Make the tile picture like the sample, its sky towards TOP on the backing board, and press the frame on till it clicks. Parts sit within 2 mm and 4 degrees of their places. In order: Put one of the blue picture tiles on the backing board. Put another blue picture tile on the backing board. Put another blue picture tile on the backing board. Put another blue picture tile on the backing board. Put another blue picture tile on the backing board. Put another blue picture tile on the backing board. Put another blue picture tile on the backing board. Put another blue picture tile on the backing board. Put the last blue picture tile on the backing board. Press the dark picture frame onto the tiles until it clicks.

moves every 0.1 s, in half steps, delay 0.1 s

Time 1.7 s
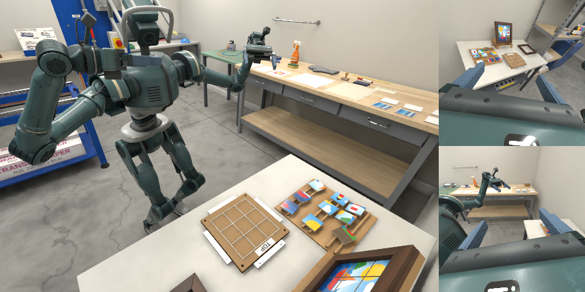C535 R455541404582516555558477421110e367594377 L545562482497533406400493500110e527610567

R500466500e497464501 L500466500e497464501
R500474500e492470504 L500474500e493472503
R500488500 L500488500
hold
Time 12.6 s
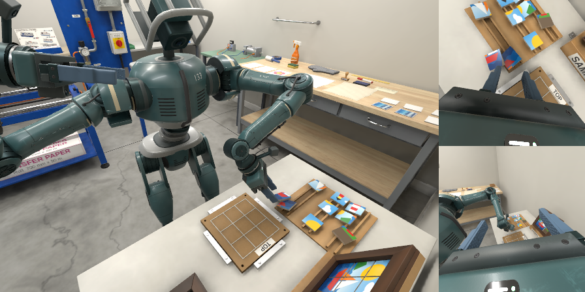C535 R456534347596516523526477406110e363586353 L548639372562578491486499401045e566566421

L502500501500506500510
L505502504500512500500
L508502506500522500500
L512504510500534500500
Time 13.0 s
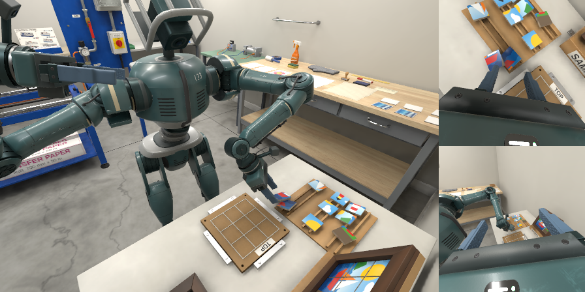C535 R456534347596516523526477406110e363586353 L548639373562578487479499402055e567566423

L516506513502546501500
L520508516502554501500
L522510518500558503500e542484578
L521512519500560503500e540486587
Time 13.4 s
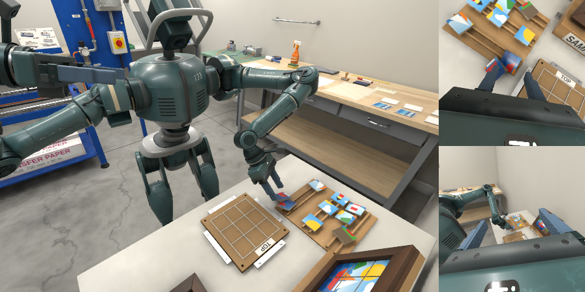C535 R456534347596516523526477406110e363586353 L552640376552578466446500416055e575564433

L519512518499560502500e540506600
L519514518500558500500e537534610
L519518518502552501500e528542608
L516518515502542501500e518536592
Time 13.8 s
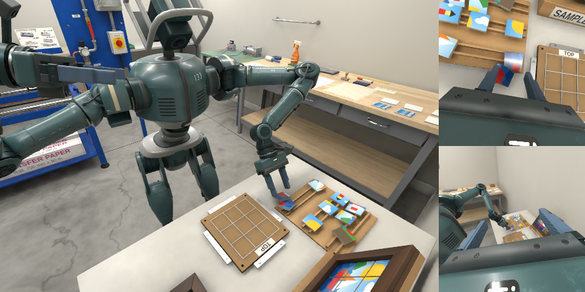C535 R456534347596516523526477406110e363586353 L557643380532579447415500448055e584565455

L511518512500524500500e509526556
L508516506e502522523
L504510501
hold
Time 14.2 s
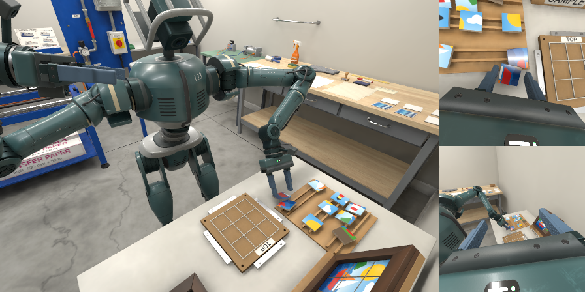C535 R456534347596516523526477406110e363586353 L559647382523579443408499461055e586572468

L500502500500500500500
hold
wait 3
L502508501494500498500
L500514503488500496500
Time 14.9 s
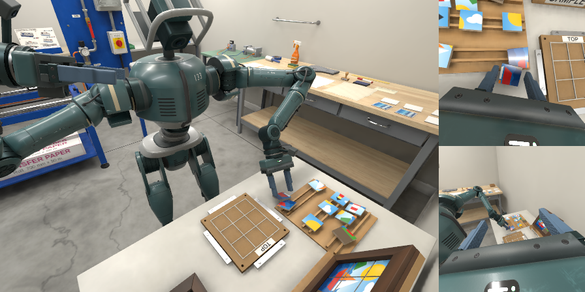C535 R456534347596516523526477406110e363586353 L559647382524579443408499461055e586572468

L499516502490500497500
L500514500
L500512500e499518504
L500510500e501516508
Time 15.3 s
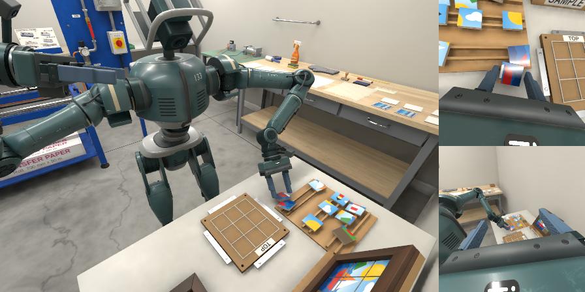C535 R456534347596516523526477406110e363586353 L559651382525575438408499461055e586576470

Le499512504
hold
hold
hold
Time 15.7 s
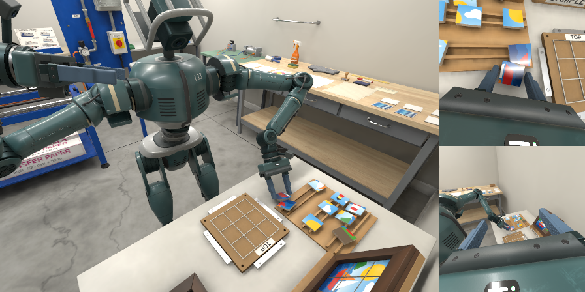C535 R456534347596516523526477406110e363586353 L559652382525575438408499461055e586579471

hold
L500500500500500500490
hold
hold
hold
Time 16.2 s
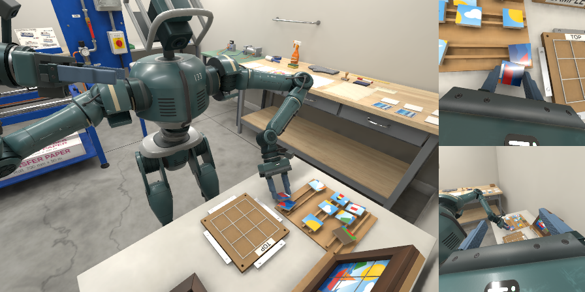C535 R456534347596516523526477406110e363586353 L559652382525575438408499461047e586579471

hold
L496490499500502500500
L491478495502504501500
L476466488504516501500
L455458479506532502500
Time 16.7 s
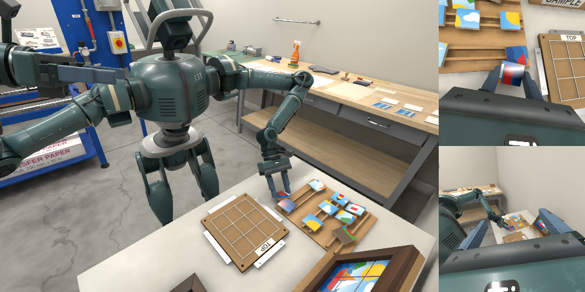C535 R456534347596516523526477406110e363586353 L558649382523575439407499464047e586578471

L437462472509548502500e499454476
L430472469513560500500
L426482468516566500500
L426490468514566499500
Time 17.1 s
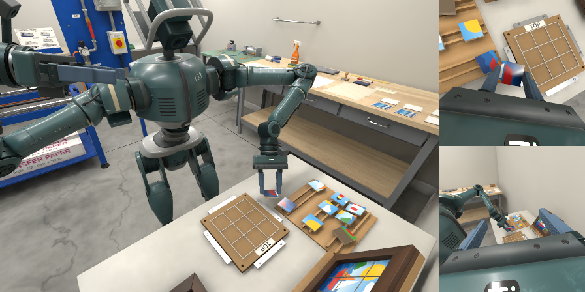C535 R456534347596516523526477406110e363586353 L544641375499581441400500502047e586569465

L426494471513564497500e481468431
L427498472514566496500e475476423
L427506472513566493500
L427510472511564493500
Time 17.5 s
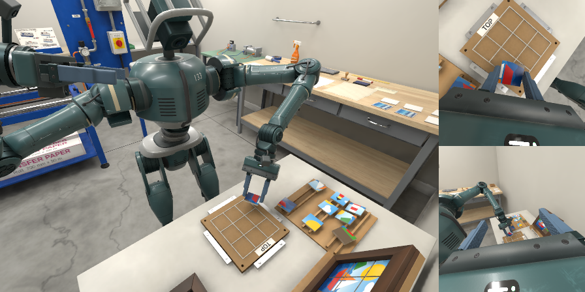C535 R456534347596516523526477406110e363586353 L528640368475587456413500550047e582561449

L434520477509558492500
L445526482508548493500
L465526489503528497500
L484522495
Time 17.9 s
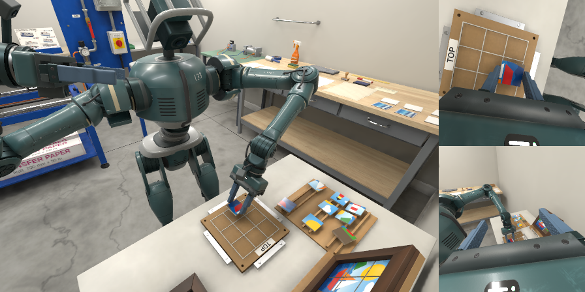C535 R456534347596516523526477406110e363586353 L514645363466590474439499579047e574563433

L496514499
hold
hold
hold
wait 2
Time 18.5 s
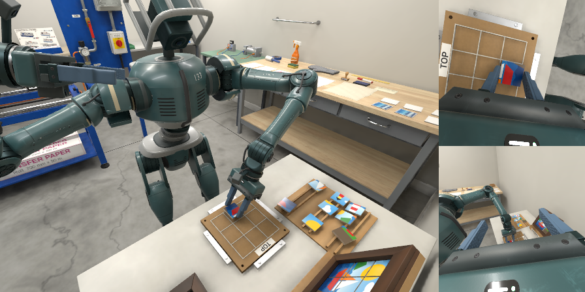C535 R456534347596516523526477406110e363586353 L513648363466590474440500580047e573565431

hold
L503504497503500497500
L502510494504498495500
L501514496
L500514500501500498507
hold
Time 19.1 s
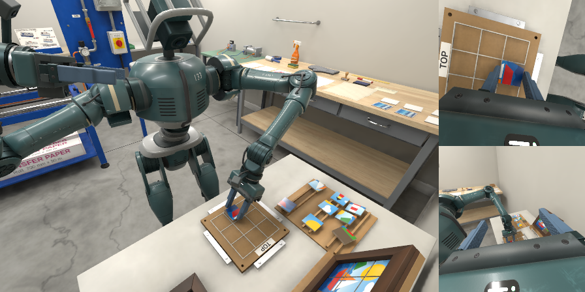C535 R456534346596516523526477406110e363586353 L513649362468591475439500579047e572566429

hold
hold
hold
hold
L503490500
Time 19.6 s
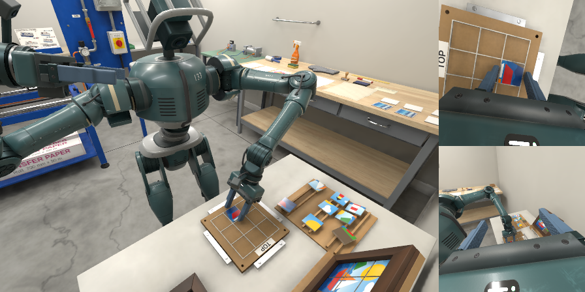C535 R456534347596516523526477406110e363586353 L513650362468592476439500580054e572566428

L507480503
L525472510499502502500
L546466519499504502500
L571466527497506503500
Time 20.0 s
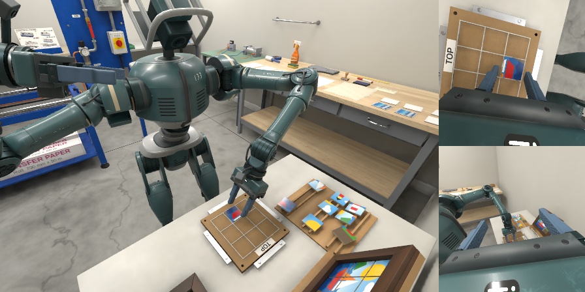C535 R456534346596516523526477406110e363586353 L517646364467591476440500580054e574565432

L586470534496508505500
L595478538497508507500e535506587
L599482539497508507500
L602486539497508507500
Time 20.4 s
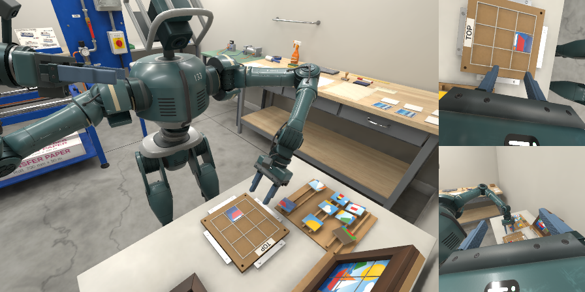C535 R456534347596516523526477406110e363586353 L537639372462589475444500583054e582565449

L602490539497510507500
L602494539495510506500
L602498539495510506500
L602502539497510507500
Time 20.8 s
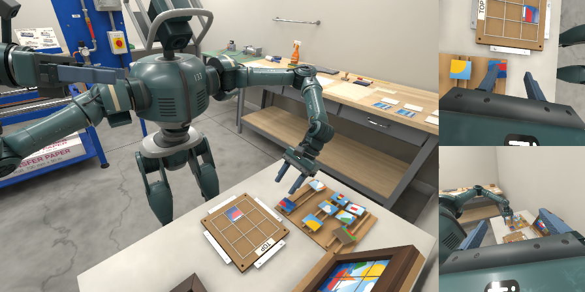C535 R456534347596516523526477406110e363586353 L560637381456586475450500587054e586569465

L602506539497510507500e501510521
L601510538498508506500
L596514537498508506500
L580520531496508505500
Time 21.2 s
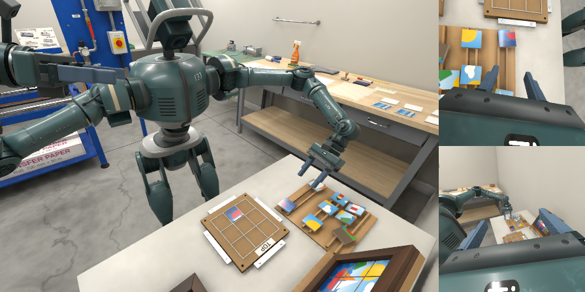C535 R456534347596516523526477406110e363586353 L582638389449583476456500590054e586572471

L561524523497506503500
L538522513
L518520507
L506512502
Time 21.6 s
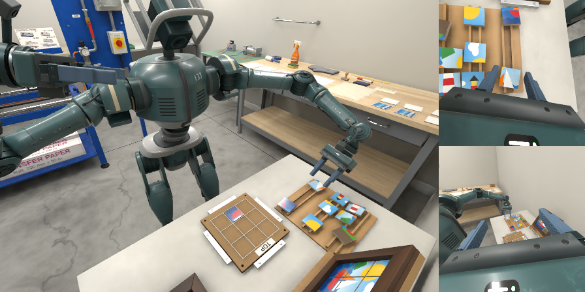C535 R456534347596516523526477406110e363586353 L594643394446581476459500591054e586576469

hold
hold
hold
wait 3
L500508500501498498500
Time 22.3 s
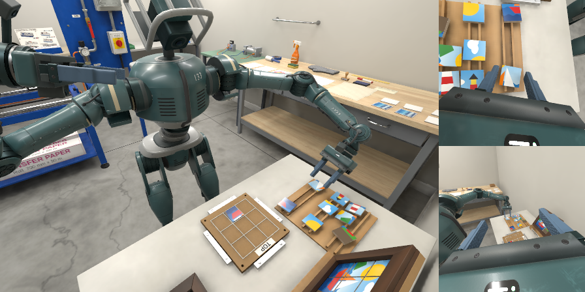C535 R456534347596516523526477406110e363586353 L594644394447581476459500591054e586577468

L500518500502496494500
L499520502
L500516503
L502512501
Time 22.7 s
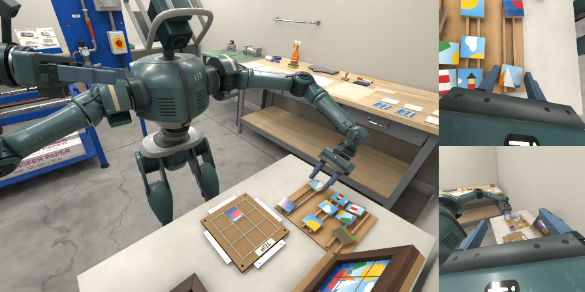C535 R456534347596516523526477406110e363586353 L594647394449583476458500591054e586577469

L500510500
hold
hold
L501500498500500500491
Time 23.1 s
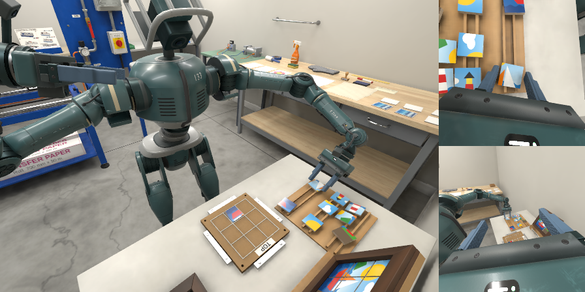C535 R456534347596516523526477406110e363586353 L594649394449583476458500591054e586578468

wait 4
L500500500500500500497
hold
hold
L497490497
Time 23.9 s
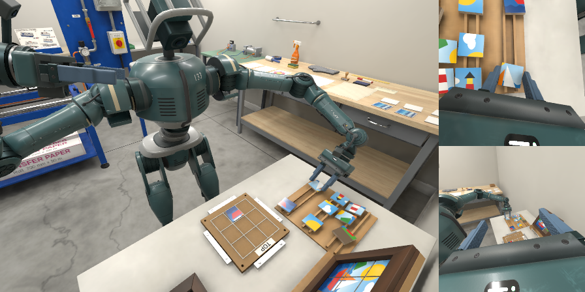C535 R456534347596516523526477406110e363586353 L594649394449583476458500591047e586578468

L489480494500496500500
L471472482500486500500
L450468470500472500500e502476532
L432470457500454500500e502474535
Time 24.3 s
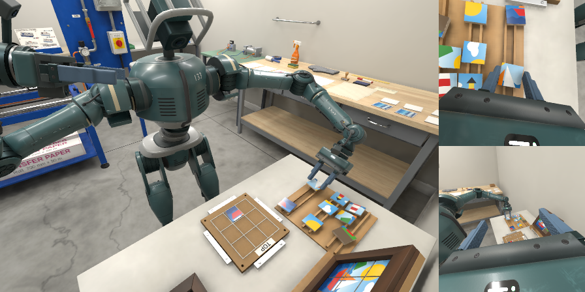C535 R456534347596516523526477406110e363586353 L590645391451583472451500587047e586577470

L418476452500442500500e501478537
L417482450499440502500e498478519
L421488454499442502500e499468502
L432492460499448502500e498464483
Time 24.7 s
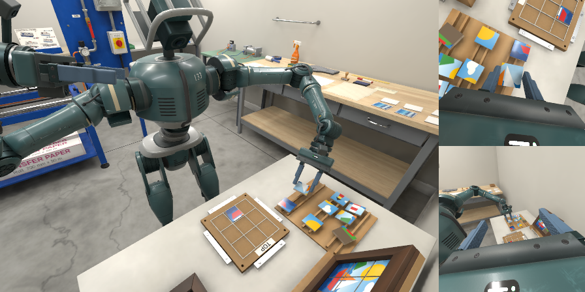C535 R456534347596516523526477406110e363586353 L573640381467583455420500560047e586571477

L442494466499456502500e499468473
L448498468499460502500e498478465
L450498470499460502500e499494463
L449500471502458501500e500512462
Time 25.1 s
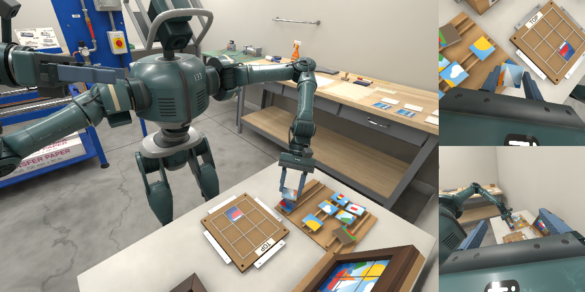C535 R456534347596516523526477406110e363586353 L560639373483582446405501531047e586564471

L448500468500458500500e497518449
L448502466500456500500
L439504461499448502500
L427506456497440500500
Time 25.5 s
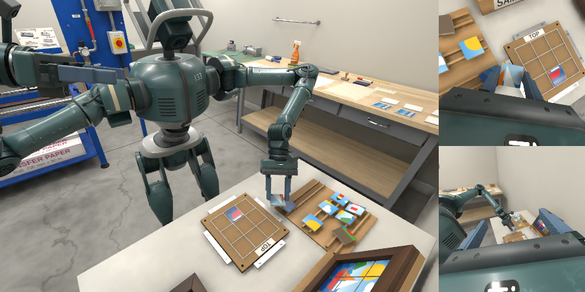C535 R456534347596516523526477406110e363586353 L548639366501582443400500499047e585567460

L421510451497436500500e448530360
L419514450497436500500
L426520458498444499500
L438524468498454499500
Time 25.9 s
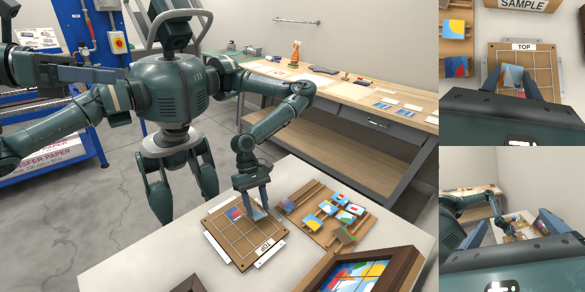C535 R456534346596516523526477406110e363586353 L530642356527581448411500454047e574574432

L461524481500474500500
L480522489500492500500
L495514496
hold
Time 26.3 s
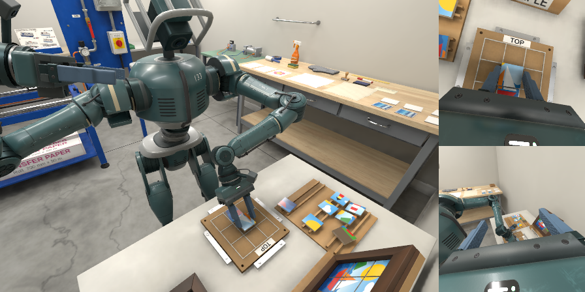C535 R456534347596516523526477406110e363586353 L523647352535581454420500440047e563581418

hold
hold
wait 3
L498502499503498503500
L500506497505498504500
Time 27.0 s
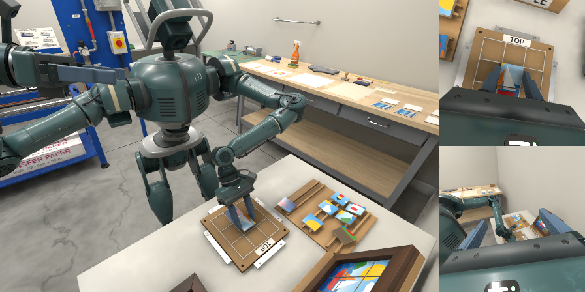C535 R456534347596516523526477406110e363586353 L523647352535581454420500440047e563581418

L500508497
L500510500
L499510502
L500506500500500500507
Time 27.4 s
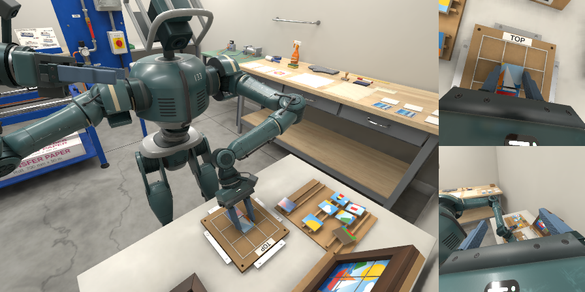C535 R456534347596516523526477406110e363586353 L523649351534583455421500439047e562582418

L500504500
hold
hold
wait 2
L503490500
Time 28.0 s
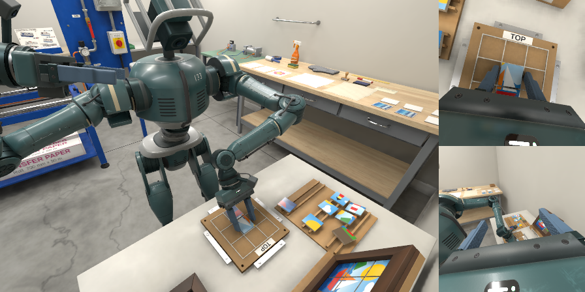C535 R456534347596516523526477406110e363586353 L523650351534583455421500439054e562583418

L509480502e507478503
L526470506e520470516
L548462511498502499500
L574462516497502497500
